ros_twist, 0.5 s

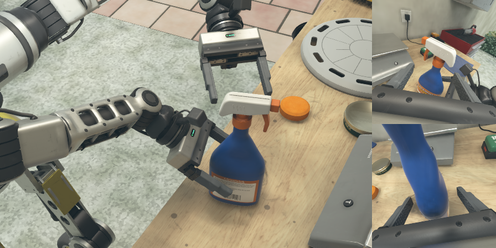R 537 177 80, 78 25 -57, 30 -95 0, 100. L 521 231 227, 62 -70 -34, -75 -66 0, 88. Camera 772 -346 778, -38 59 -71, 85 53 -1

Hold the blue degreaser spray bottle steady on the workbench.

right_twist: {linear: {x: 0.011, y: 0.004, z: -0.007}, angular: {x: 0.00, y: 0.00, z: 0.00}}
right_gripper: {position: 0.100}
left_twist: {linear: {x: 0.000, y: 0.000, z: 0.000}, angular: {x: 0.00, y: 0.00, z: 0.00}}
left_gripper: {position: 0.088}
